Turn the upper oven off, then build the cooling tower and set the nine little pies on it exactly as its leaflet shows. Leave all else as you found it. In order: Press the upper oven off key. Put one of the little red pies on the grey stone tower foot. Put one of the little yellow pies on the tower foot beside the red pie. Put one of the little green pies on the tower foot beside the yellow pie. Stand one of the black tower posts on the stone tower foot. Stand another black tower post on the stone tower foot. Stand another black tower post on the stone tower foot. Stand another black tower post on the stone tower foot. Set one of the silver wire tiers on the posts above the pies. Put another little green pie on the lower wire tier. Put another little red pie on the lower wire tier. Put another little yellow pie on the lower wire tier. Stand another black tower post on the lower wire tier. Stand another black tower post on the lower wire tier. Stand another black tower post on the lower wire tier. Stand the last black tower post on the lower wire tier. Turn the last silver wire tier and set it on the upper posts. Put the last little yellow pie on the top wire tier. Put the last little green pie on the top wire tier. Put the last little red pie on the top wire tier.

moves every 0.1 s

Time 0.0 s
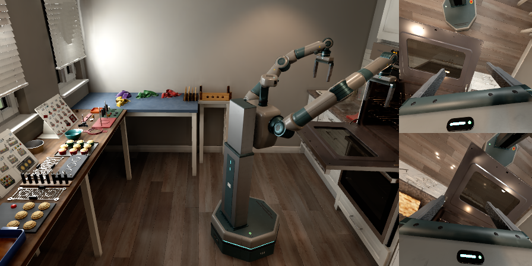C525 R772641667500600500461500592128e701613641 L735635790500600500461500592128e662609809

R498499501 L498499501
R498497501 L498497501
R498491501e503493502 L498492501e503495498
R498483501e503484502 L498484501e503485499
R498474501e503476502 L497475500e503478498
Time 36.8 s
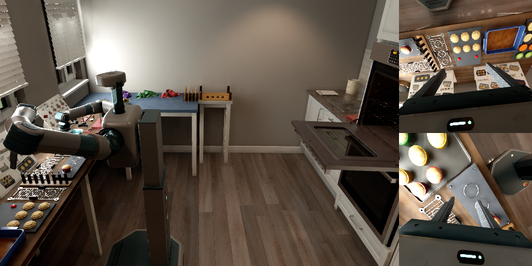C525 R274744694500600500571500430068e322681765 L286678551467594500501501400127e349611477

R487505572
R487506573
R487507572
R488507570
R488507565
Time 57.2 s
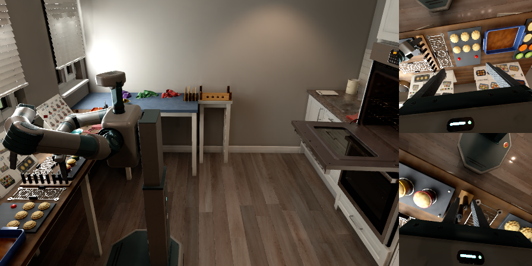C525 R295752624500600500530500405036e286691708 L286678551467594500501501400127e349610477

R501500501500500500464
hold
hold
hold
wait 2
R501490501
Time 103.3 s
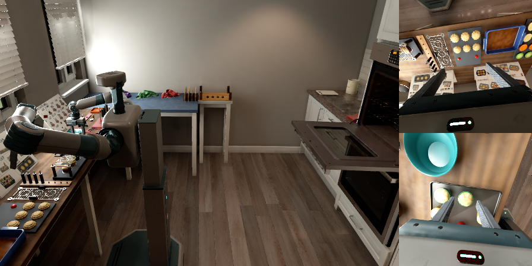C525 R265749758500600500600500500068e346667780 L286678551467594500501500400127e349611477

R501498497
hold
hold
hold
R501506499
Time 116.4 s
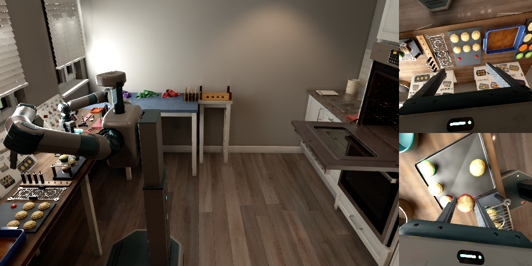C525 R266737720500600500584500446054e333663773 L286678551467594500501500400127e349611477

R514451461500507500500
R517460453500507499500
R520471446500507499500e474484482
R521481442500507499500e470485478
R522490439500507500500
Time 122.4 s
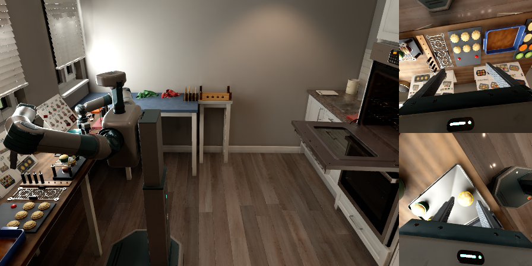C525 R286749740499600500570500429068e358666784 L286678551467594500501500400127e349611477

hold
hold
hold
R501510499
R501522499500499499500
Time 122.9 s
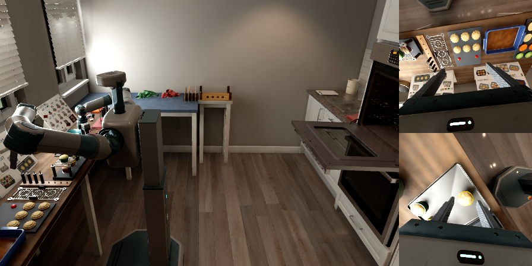C525 R286751740499600500570500429068e357666784 L286678551467594500501500400127e349611477

R501530499
R501530500
R501521500
hold
hold
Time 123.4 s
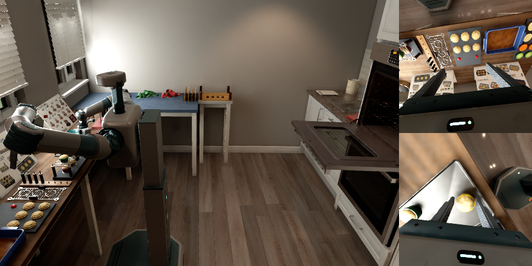C525 R286760740501600500571500430068e355669783 L286678551467594500501500400127e349611477

R501500499500500501484
hold
hold
hold
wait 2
R501490499
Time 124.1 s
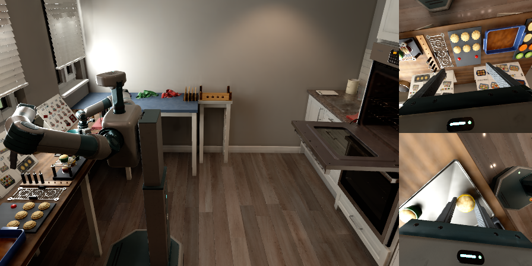C525 R286760740500600500571500430054e355669783 L286678551467594500501500400127e349611477

R500478498
R500462493
R500450485
R499444473
R498445462e477485493 Le499500501
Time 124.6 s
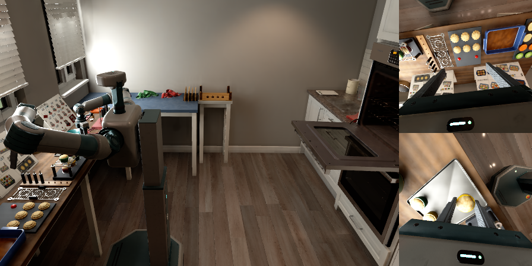C525 R285744734499600500571500430054e355666783 L286678551467594500501500400127e349611477

R497450451500500499500
R496457444
R497464439
R497469436
R497474436
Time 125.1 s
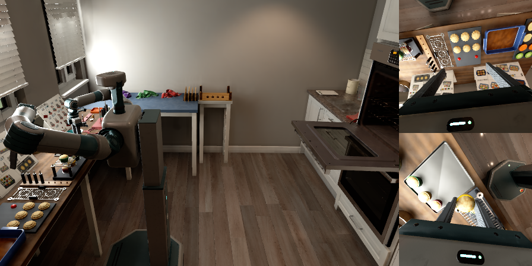C525 R284728710500600500571500429054e340660777 L286678551467594500501500400127e349610477

R497479438e449486470
R497485448e458487474
R498490461
R500495477
R501497489
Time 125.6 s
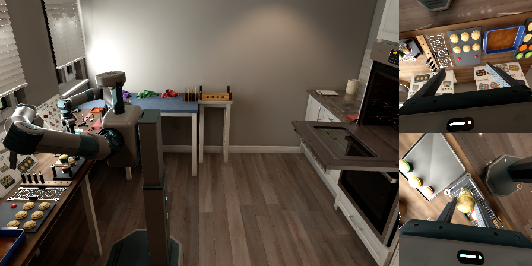C525 R282723693500600500571500429054e324656767 L286678551467594500501500400127e349610477

hold
hold
hold
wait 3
R501499501
hold
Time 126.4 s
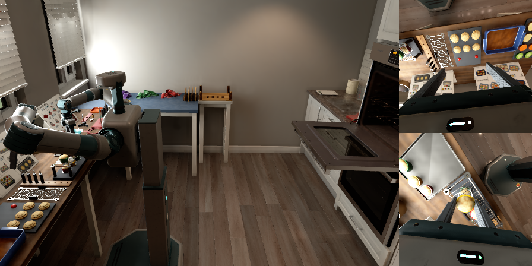C525 R282723692500600500571500430054e323656767 L286678551467594500501500400127e349610477

hold
hold
R502508500
R502517499
R502525500
R501528500
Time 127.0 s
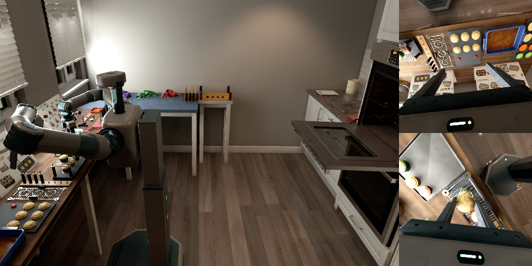C525 R283728693501600500571500430054e323658767 L286678551467594500501500400127e349610477

R501526500
R501522500500500500510
R501513499
hold
hold
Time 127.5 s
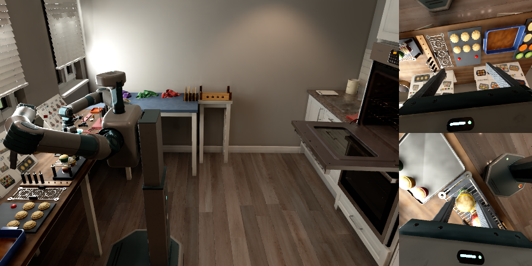C525 R283736693501600500571499430064e323662767 L286678551467594500501500400127e349610477

R501500500
hold
hold
R501489500
R500477498
R498465491500502501500
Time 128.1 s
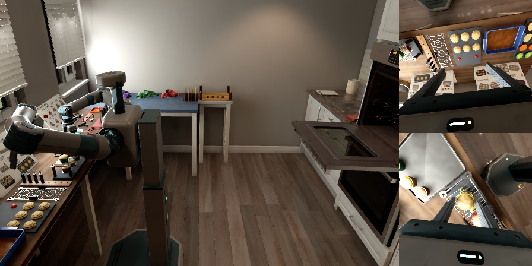C525 R282732692500600500571500429064e323661767 L286678551467594500501500400127e349610477

R495460481500504500500e484479487
R489462467500507500500e470476473
R482468454500509500500
R478479443501511500500
R476488437500512500472
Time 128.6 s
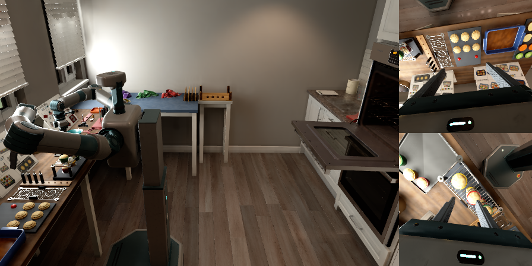C525 R276719676500600500562500422064e311652756 L286678551467594500501500400127e349610477

R476497434500513500500
R476503434500513500500
R476508434500513501500e459499440
R476512435499513501500
R476516436499513501500
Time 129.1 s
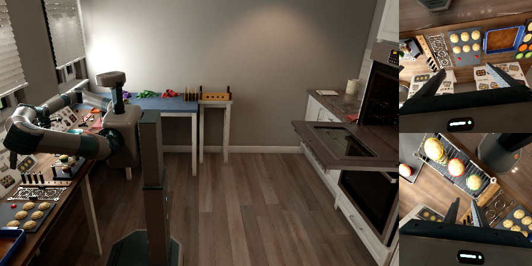C525 R266722649501600501547500412036e293651732 L286678551467594500501500400127e349610477

R476521437499513501500
R477525441500512501500
R479528447500511501500
R484528460499508502500
R490525473499505502500e491513471
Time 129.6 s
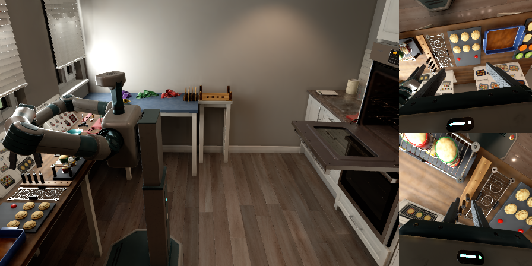C525 R257732626501600501532501405036e283657708 L285679551467594500501501400127e349610477

R495517487e496508486
Re498504493
hold
hold
hold
hold
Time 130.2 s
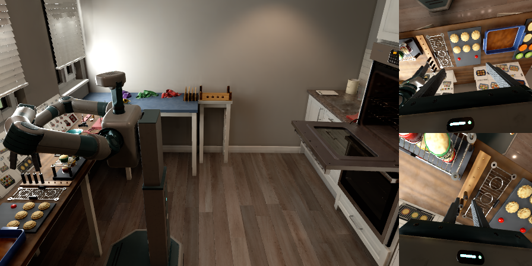C525 R256736624499600500531500405036e282659705 L286678551467594500501501400127e349610477

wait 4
R501499502
hold
hold
hold
R502509502500501499500
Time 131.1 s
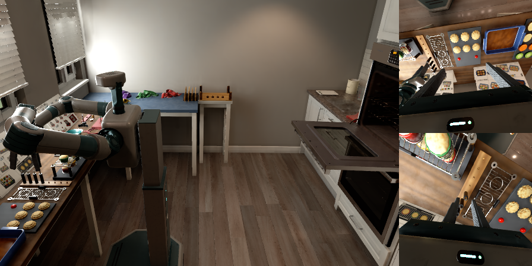C525 R256736624499600500531500405036e282659705 L286678551467594500501501400127e349610477

R503520502
R503531502
R502535501
R501534501
R501529501
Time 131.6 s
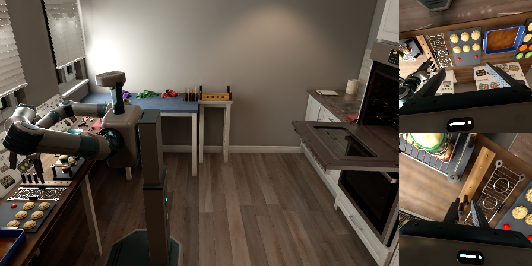C525 R257749624501600500530500405036e282666704 L286678551467594500501501400127e349610477

R501519501
hold
hold
R501500501500500500464
hold
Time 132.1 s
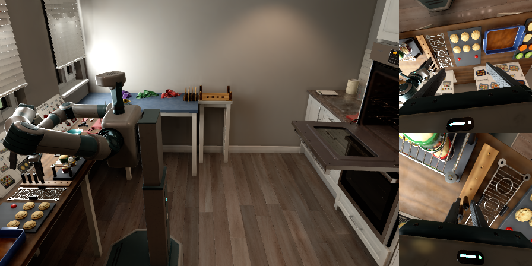C525 R257752624500600500530500405031e282669704 L286678551467594500501501400127e349610477

hold
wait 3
R501490501
R502479501
R503463503e500478505
R505451507e502470508
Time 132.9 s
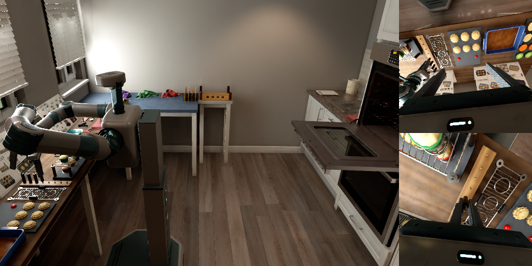C525 R257747625500600500530500405017e282666705 L286678551467594500501501400127e349610477

R508444515e505465516
R513443525500500500500
R518447535
R522452544
R525461550
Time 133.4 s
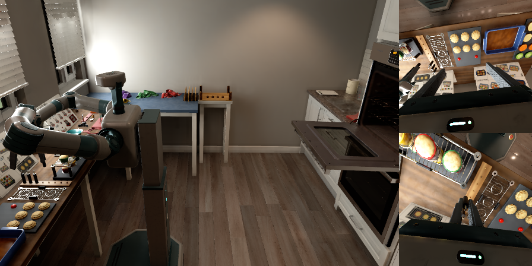C525 R262725635499600500530500405017e286653717 L286678551467594500501501400127e349611477

R527467554
R528474557
R529478559e533489555
R530484561
R531488562
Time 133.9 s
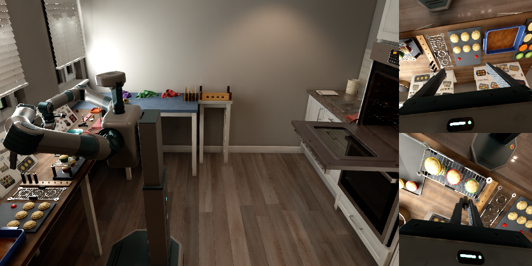C525 R272714658499600500530500405017e298647739 L286678551467594500501501400127e349611477

R532492562
R531495562
R531499562
R531503562
R531508561e556512546
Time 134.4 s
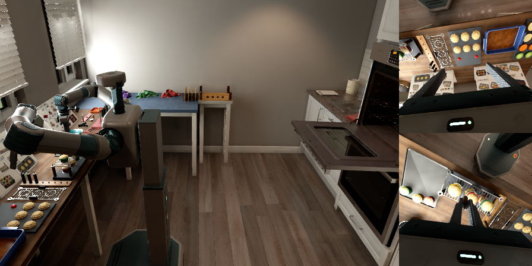C525 R284712684500600500530500405017e318650762 L286678551467594500501501400127e349611477

R530512559e558514543
R527519555e556515537
R524524548
R518526534
R511523520
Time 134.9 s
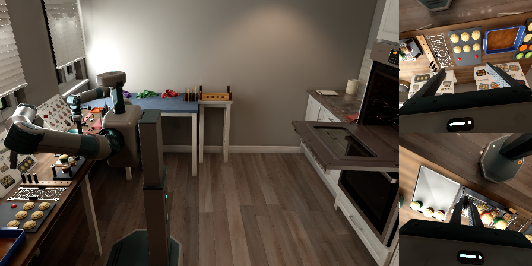C525 R294720705500600500530500405017e340656777 L286678551467594500501501400127e349611477

R506516509
hold
hold
hold
hold
hold
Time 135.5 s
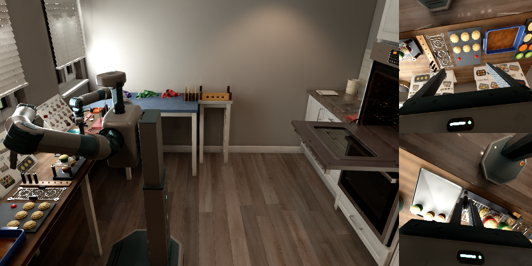C525 R296725708500600500530500405017e343658778 L286678551467594500501500400127e349610477

hold
R501499499
R501499498
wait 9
R501501500
R500502500
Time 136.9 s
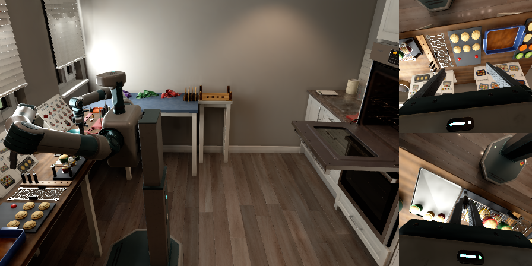C525 R296725707500600500530500405017e342658778 L286678551467594500501500400127e349610477

R500504500
R501505499
R501505499
R501505499
R501506500
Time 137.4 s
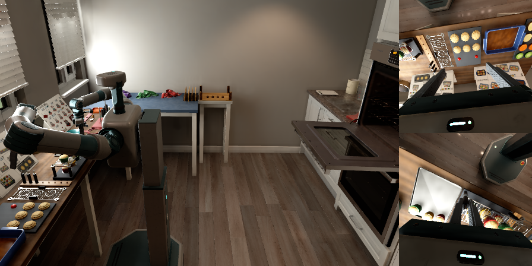C525 R295727707500600500530500405017e342659778 L286678551467594500501500400127e349610477

R501506500
R501506500
R501506500
hold
hold
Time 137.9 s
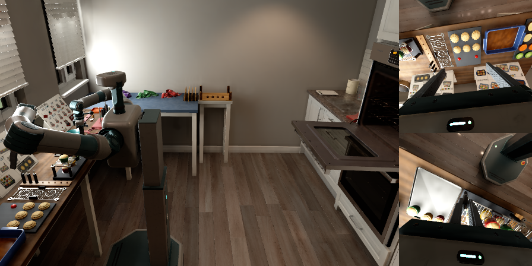C525 R295730707500600500530500405017e342660778 L286678551467594500501500400127e349610477

hold
R501500500500500500513
hold
hold
hold
R502494499
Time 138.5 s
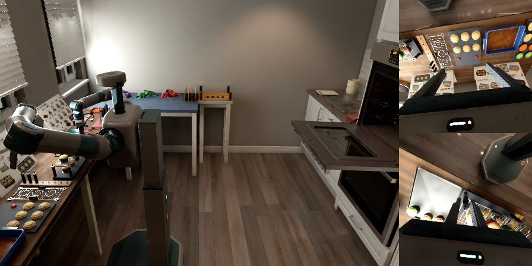C525 R295730707501600500530500405030e342660778 L286678551467594500501500400127e349611477

R502485499
R501472498
R499459497
R496452491
R491453482
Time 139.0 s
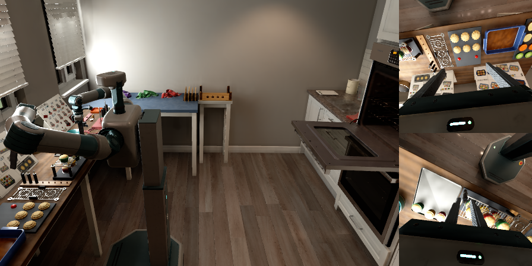C525 R295719706500600500530500405030e341656777 L286678551467594500501500400127e349610477

R484461471
R477472459e454478472
R472483450
R468494444
R467503441500500500506
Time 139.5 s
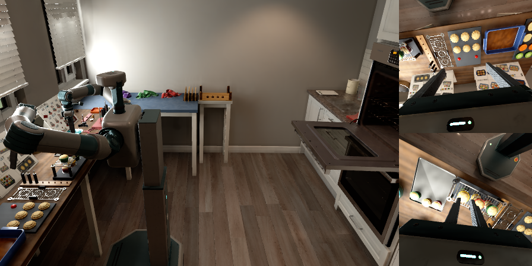C525 R285708690501600500530500405030e323648765 L286678551467594500501500400127e349610477

R467510441
R468514442499499501500e451500452
R468518442
R468520443
R468523444
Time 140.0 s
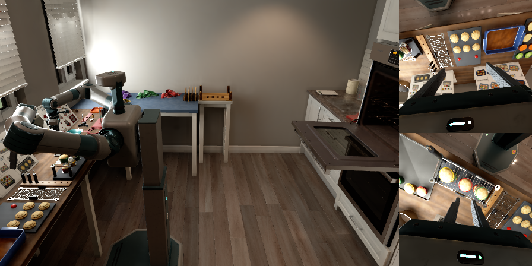C525 R272714666501600500531500405036e302648745 L286678551467594500501500400127e349610477

R468525445
R468526445
R468527446e469514444
R469528446e473516446
R469529448e476516445
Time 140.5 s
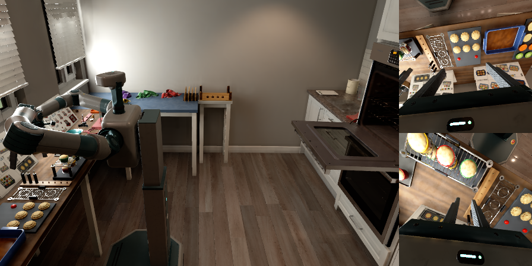C525 R258724643501600500531500405036e288654722 L286678551467594500501500400127e349610477

R471529450
R474527456
R479521466
R486515477
hold
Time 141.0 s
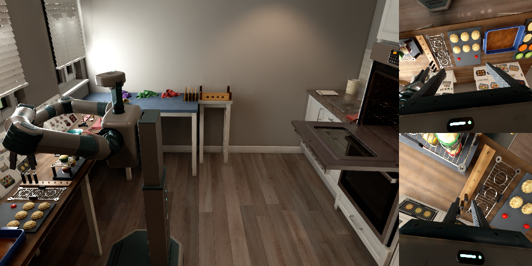C525 R248735625501600500531500405036e282660703 L285679551467594500501501400127e349610477

R497503496
hold
hold
hold
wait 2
R502499502
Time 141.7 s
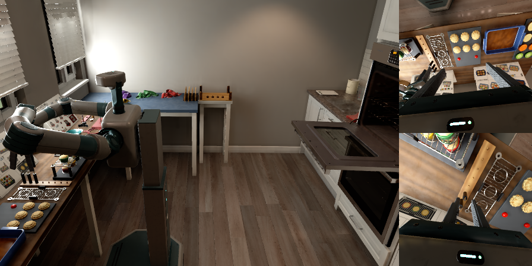C525 R247736624500600500531500405036e281661702 L286678551467594500501501400127e349610477

hold
hold
R501499502
hold
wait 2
R501509502
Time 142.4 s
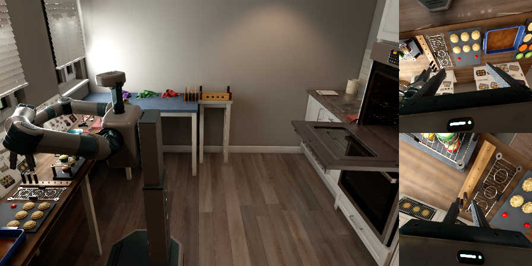C525 R248736624500600500531500405036e281661702 L286678551467594500501501400127e349610477

R500520502
R500531502
R500536501500500501500
R500534501e499519495
R501529501e500516497
